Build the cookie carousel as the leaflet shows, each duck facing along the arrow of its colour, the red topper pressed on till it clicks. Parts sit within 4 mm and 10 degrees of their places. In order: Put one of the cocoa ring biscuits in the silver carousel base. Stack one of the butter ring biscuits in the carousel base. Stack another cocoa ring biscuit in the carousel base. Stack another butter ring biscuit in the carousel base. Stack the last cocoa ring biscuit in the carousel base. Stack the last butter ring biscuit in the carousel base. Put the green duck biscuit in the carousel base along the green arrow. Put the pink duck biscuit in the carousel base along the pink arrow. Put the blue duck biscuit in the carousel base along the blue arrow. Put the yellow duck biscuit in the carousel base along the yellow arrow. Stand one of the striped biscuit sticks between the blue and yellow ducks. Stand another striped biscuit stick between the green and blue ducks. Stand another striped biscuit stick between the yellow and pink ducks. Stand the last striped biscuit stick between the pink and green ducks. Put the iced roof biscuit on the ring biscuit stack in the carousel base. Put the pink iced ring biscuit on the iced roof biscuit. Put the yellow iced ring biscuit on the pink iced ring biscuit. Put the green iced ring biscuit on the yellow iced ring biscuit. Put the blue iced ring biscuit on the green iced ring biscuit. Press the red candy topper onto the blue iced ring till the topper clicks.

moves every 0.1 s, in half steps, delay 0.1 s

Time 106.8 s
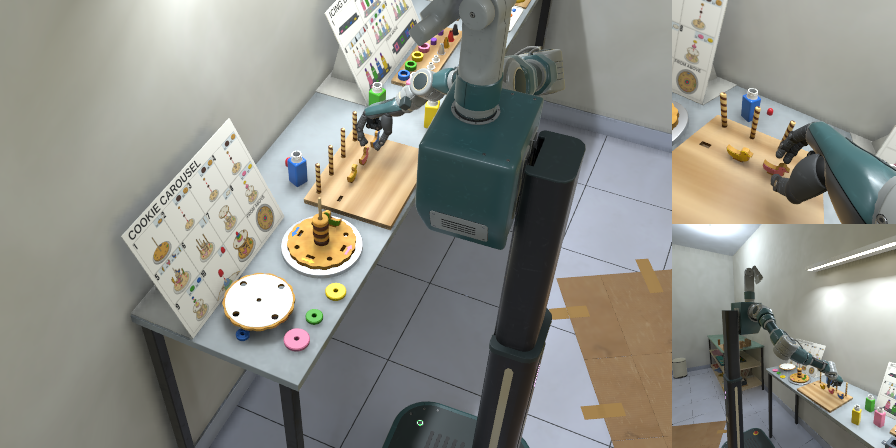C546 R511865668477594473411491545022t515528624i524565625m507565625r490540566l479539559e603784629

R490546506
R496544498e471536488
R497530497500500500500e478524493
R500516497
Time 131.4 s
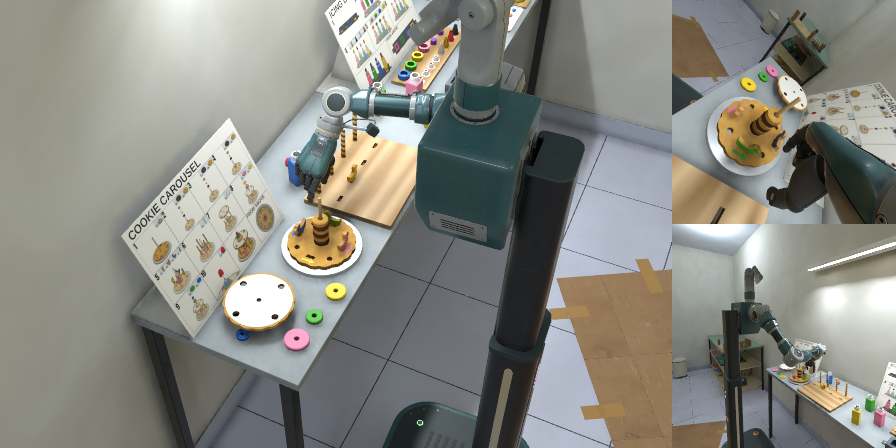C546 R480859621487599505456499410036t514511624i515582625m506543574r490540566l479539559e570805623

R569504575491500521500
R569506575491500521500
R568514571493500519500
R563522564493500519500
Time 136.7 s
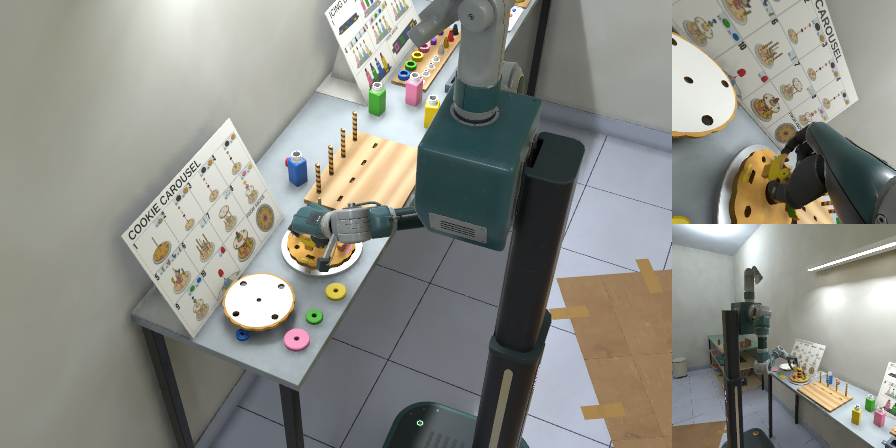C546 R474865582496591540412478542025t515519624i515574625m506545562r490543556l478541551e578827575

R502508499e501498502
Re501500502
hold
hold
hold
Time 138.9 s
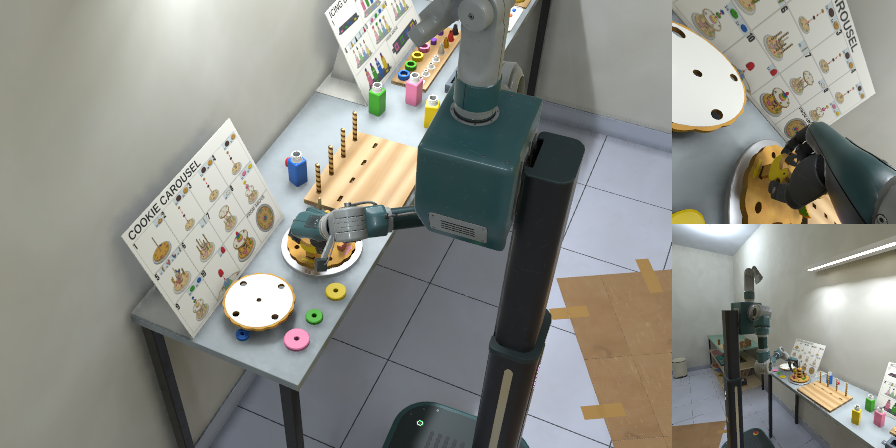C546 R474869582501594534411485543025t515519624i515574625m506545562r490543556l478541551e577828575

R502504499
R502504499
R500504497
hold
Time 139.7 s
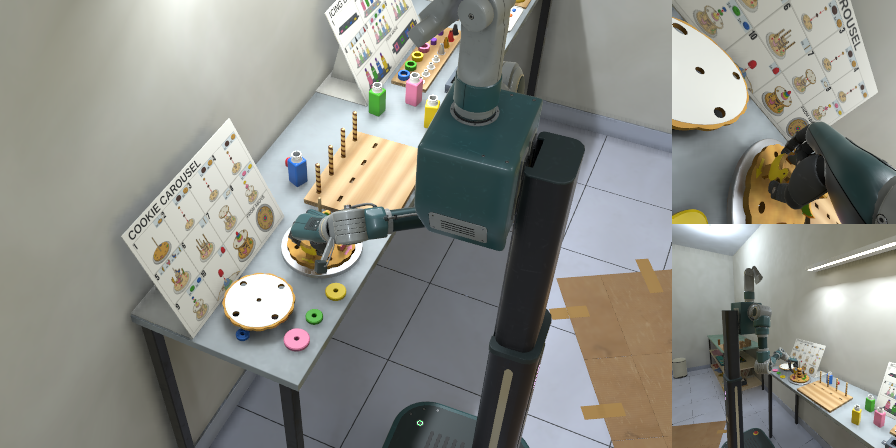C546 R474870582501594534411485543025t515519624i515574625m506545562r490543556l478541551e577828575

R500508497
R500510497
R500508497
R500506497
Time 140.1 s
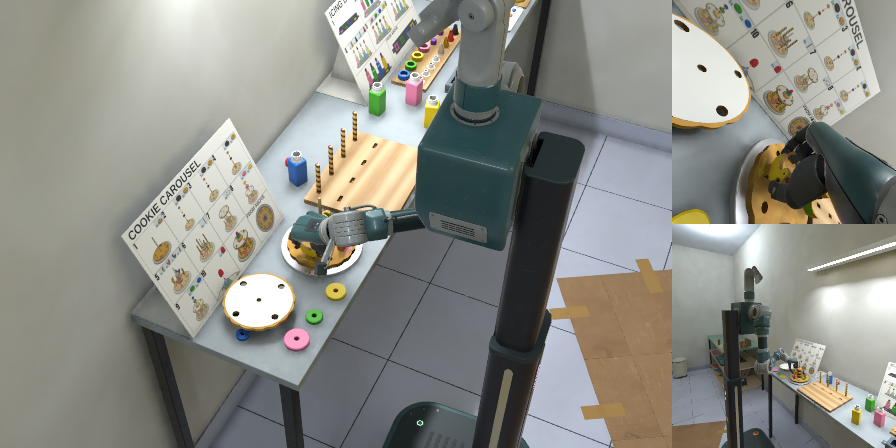C546 R474872582501594534411485543025t515519624i515574625m506545562r490543556l478541551e577828575

hold
hold
Rt502516497i502486497
Rt500505499i500495499
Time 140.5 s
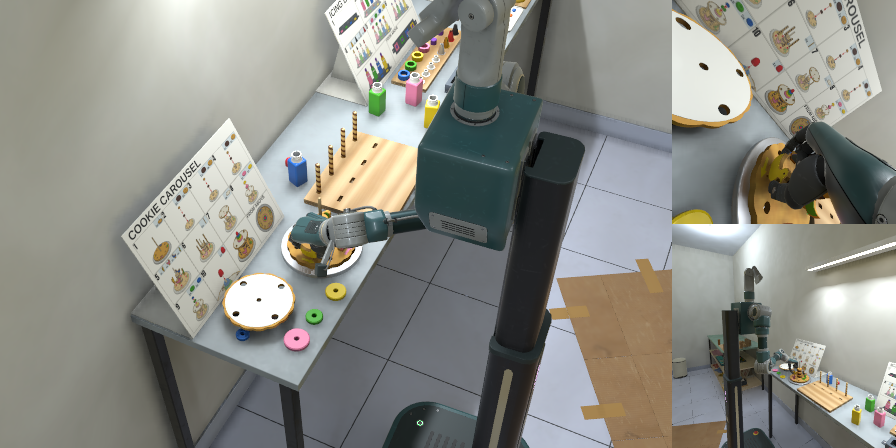C546 R474873582501594534411485543025t515519624i515574625m506545562r490543556l478541551e577828575

Rt500499500i500501500
Rt500499500
Rt500498500i500501500
Rt500498500i500502500
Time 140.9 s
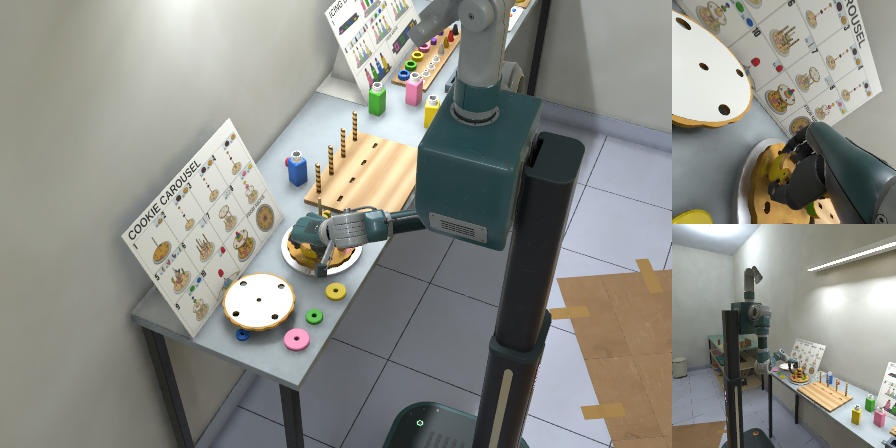C546 R474873582501594534411485543029t515517624i515576625m506545562r490543556l478541551e577828575

Rt500495500i500505500m500499502r500499501l500499501
Rt500495500i500506500m500499505r500499502l501498503
Rt500497500i500504500m500500506r500498506l501498505
Rm500500506r500499504
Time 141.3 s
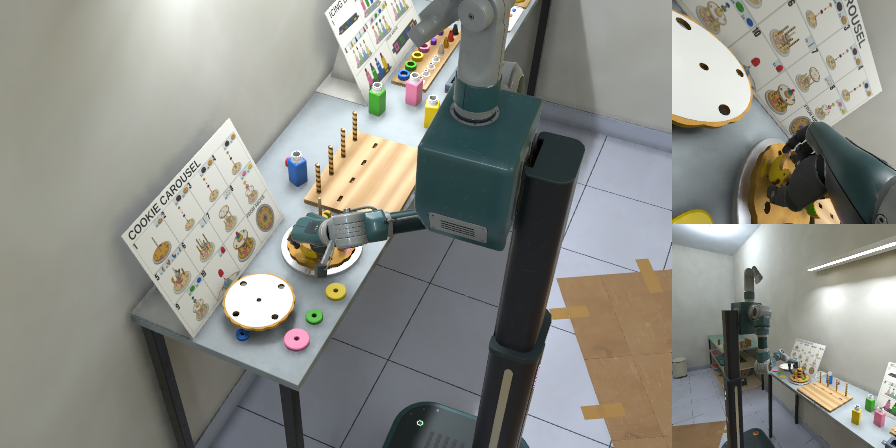C546 R474873582501594534411485543035t515513624i515580625m506544565r490542557l478540552e577828575

R500496497m500500506r500497504
R495482488m500499505r500498503l500500502e490498516
R487464485498500501500t500503500i500497500r500500505l500500504e478498527
R475448508496500501500t500509500i500492500e472498532
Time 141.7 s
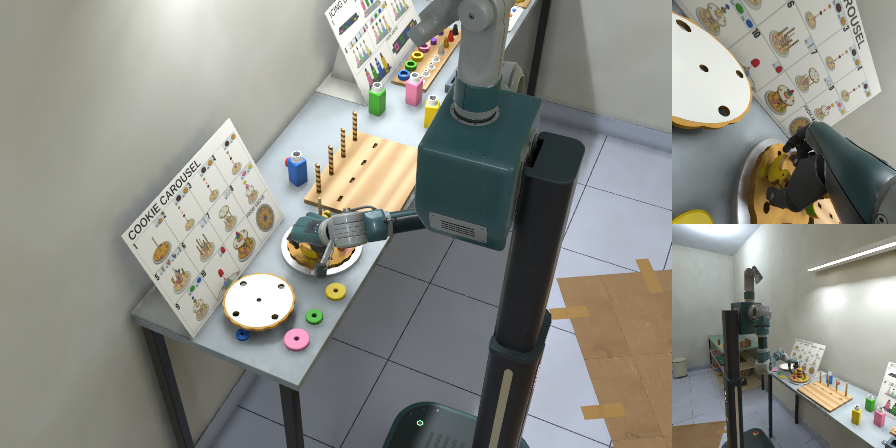C546 R473871581501594534411485543036t515512624i515582625m506544573r490539563l479539556e576827576

R464438538490500501500t500501500i500498500m500500501
R461440568486498499500t501506499i501494499m500500499r500500499l500500499
R464448584486498499500t500501500i500498500m500500501r500499500l501500500
R474460596484498500500t500504500i500496500
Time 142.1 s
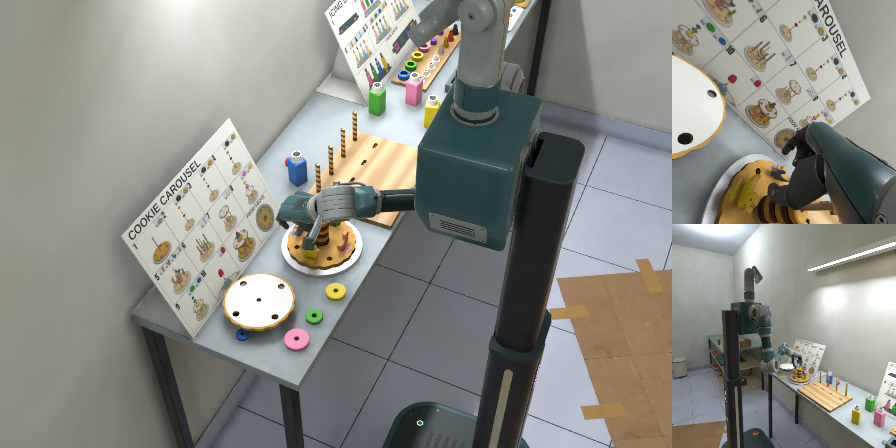C546 R466859589500596528411487544029t515516624i515577625m506544574r490540566l478539559e569827584

R486472601484498500500t500503500i500497500m500500501r500500501l500500501
R500482605484500500500t500504500i500496500
R513490605486500502500e517468569
R526492601487500500500t501510498i501490498m500500497r500501498l500500498
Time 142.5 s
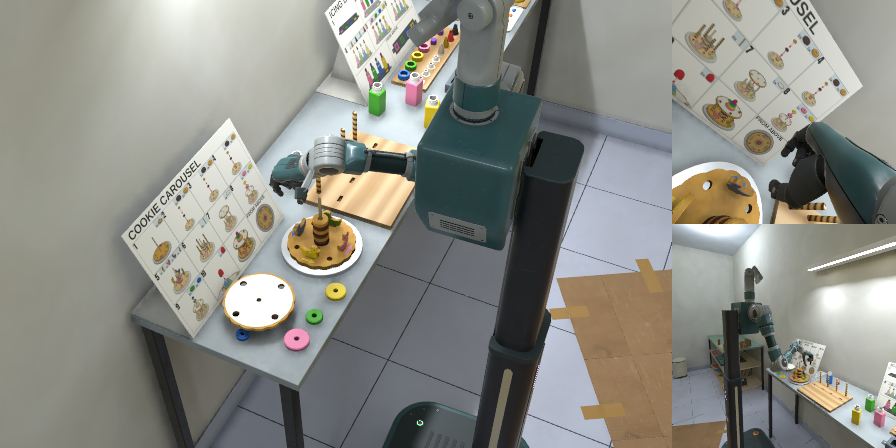C546 R463853611500599516410493544022t515521624i515572625m506543574r490540566l479539560e567822598

R539492598486500499500t500501500i500499500m500501500r500500499l501500500
R551492588484500500500t500507499i500494499m500500499r500500499l501500499
R555490577487500500500t499497501i499504501m500500502r500500501l500500501
R544494554490500501500m500500501
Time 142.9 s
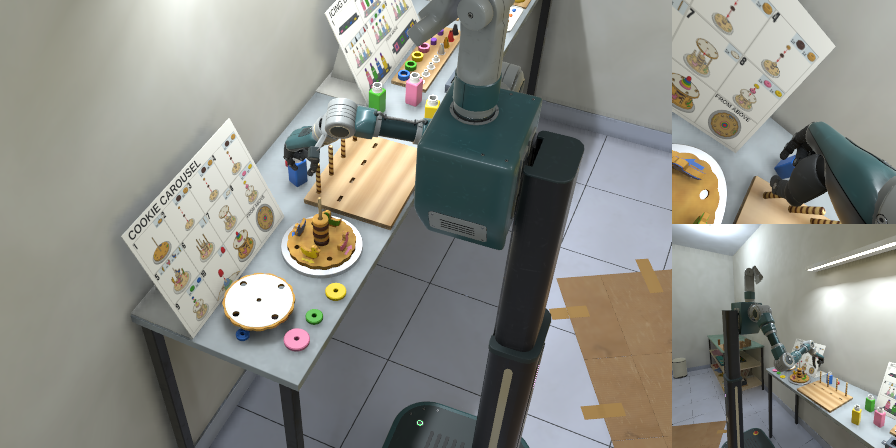C546 R471852632500600505410498544014t515526624i516567625m506544573r490540565l479539559e575814611

R527500532t500496501
R513504512
R504500502500500500500
R502500499
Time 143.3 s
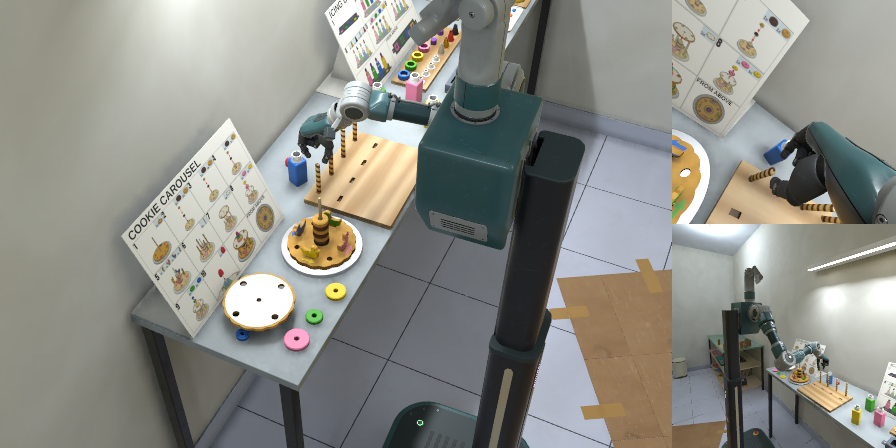C546 R478852641500600501410499544018t515524624i515570625m506544574r490540566l478539560e581810616

hold
hold
hold
R502512496
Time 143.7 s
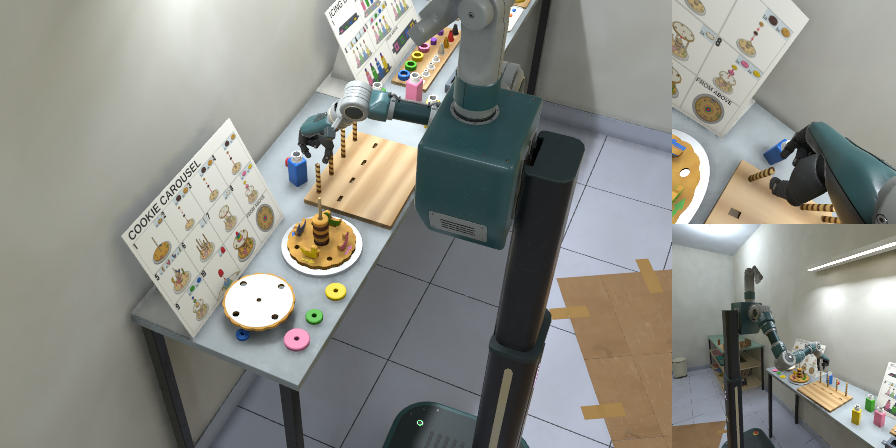C546 R478852641500600500410500544018t515524625i515570625m506544574r490540566l478539560e581810616

R502526493
R502538493
R500542497
R502536499
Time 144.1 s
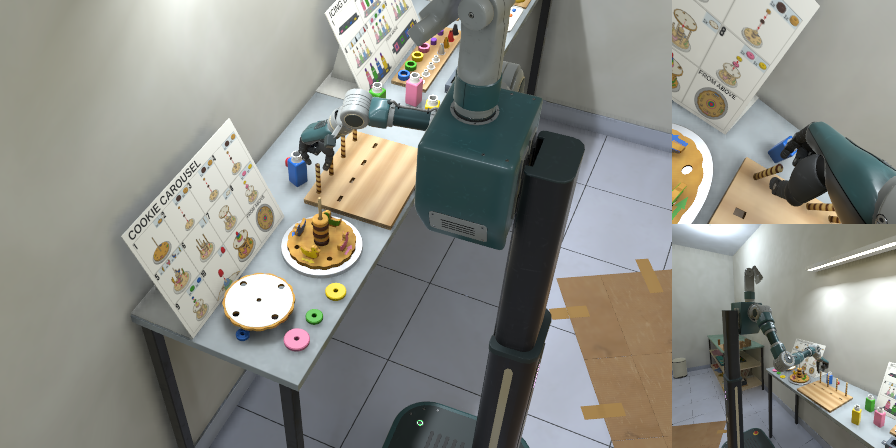C546 R478858640500600500410500544018t515524625i515570625m506544574r490540566l478539560e581811614

R500526497
R502514496
hold
R502498499
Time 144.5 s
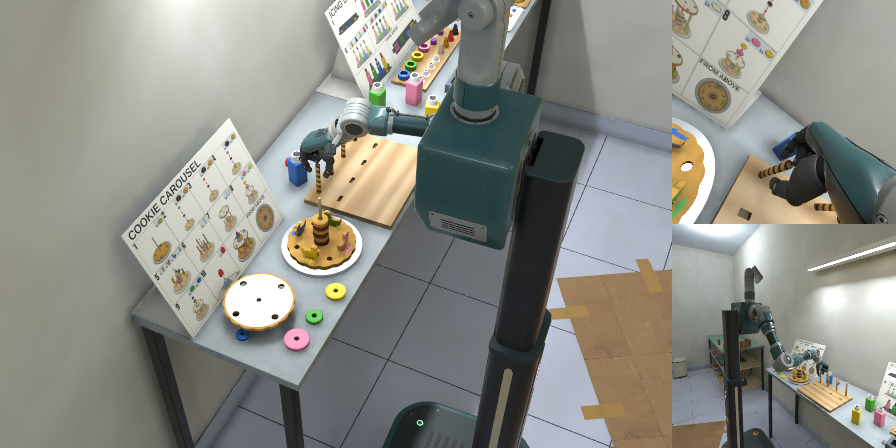C546 R478863640500600500410500544018t515524625i515570625m506544574r490540566l478539560e581812612

Rt500504500i500498500
Rt500506500i500496500
Rt500506500i500496500
Rt500505500i500496500
Rt500504500i500496500
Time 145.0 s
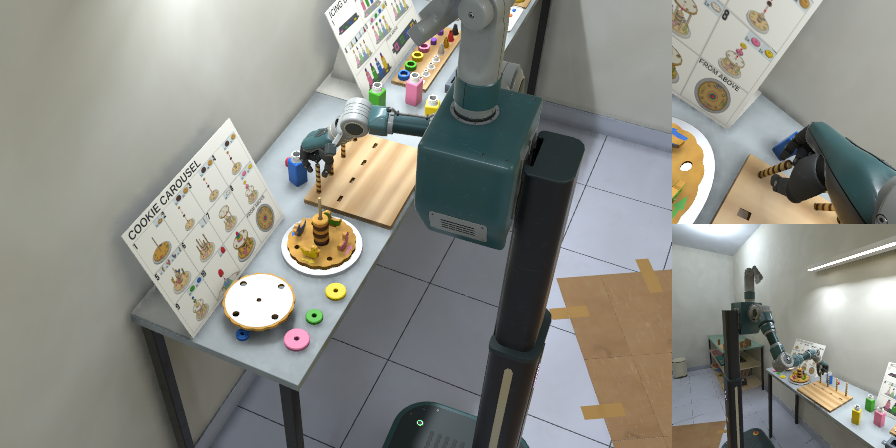C546 R478863641500600500410500544012t515529625i515567625m506544574r490540566l478539560e581812612

Rt500505500i500496500
Rt500505500i500495500
Rt499505500i500495500
Rt499505500i500495500
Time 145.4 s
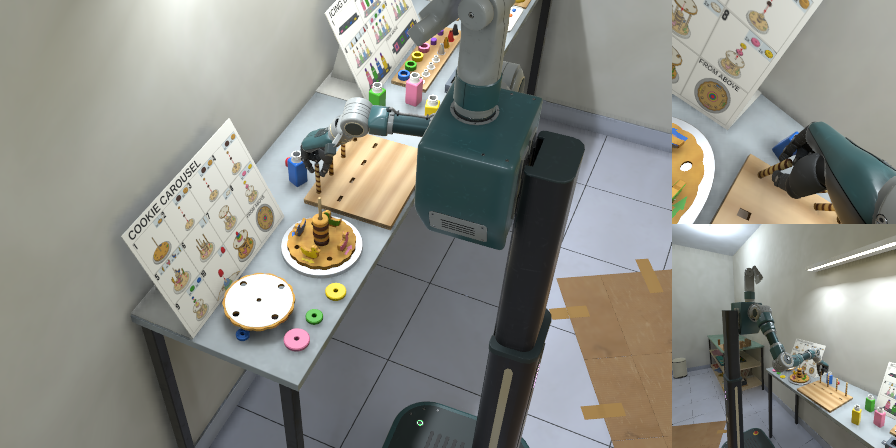C546 R478863641500600500410500544004t515534625i515562625m506544574r490540566l478539560e581812612

Rt500501500i500498500
Rt501507498i501493498m500500499r500500499l501500499
Rt502513495i502487495m500500497r500500497l501500497
R500496497t502518493i503483493
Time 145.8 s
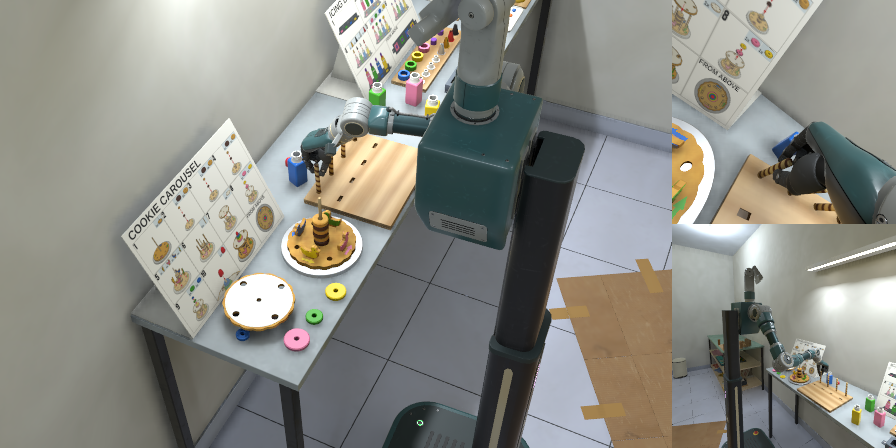C546 R478863641500600500410500544001t515536625i516560626m506544574r490540566l479539560e581812612

R500480497i503484494m500500497r500500497l501500497
R500462494i503484494m500500497r500500497l501500497
R496444477t502517494m500500497
R492434457m500500497r500500497l500500498
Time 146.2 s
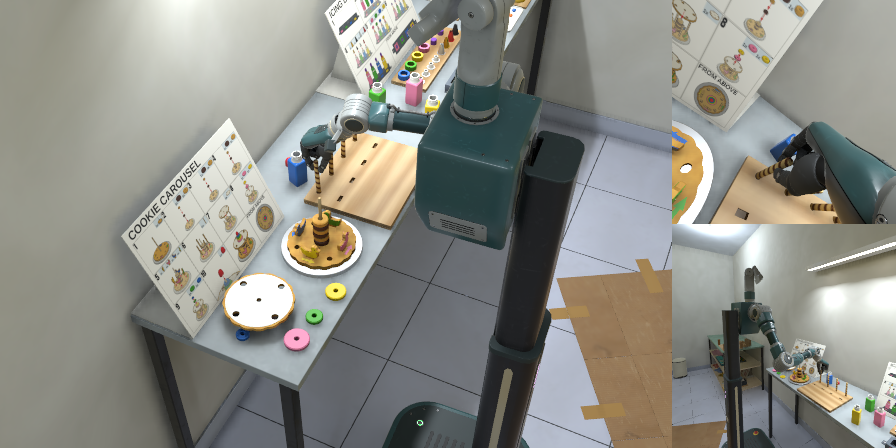C546 R478859640500600500410500544000t515538624i516559625m506544570r490540562l479539556e581812613

R486434438m500500497r500500497l500500498
R483446422
R481460413m500500497r499501498l500501498
R479474408
